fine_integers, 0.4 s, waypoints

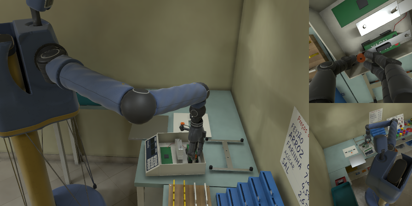R 624 -601 89, 1 0 -100, 82 57 1, 18, tips 0 -22 176, 15 19 178, -15 19 177. Base. Camera -79 -1553 1048, 39 78 -49, 89 -45 -1
62364,-60083,8935,14497,27798,56,1844,0,-2181,17624,1517,1907,17773,-1517,1919,17728,0,0,0

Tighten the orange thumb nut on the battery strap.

62547,-60075,8948,3158,31230,-32,2187,0,-2315,17523,1517,2209,17781,-1517,2121,17736,-6,1,1
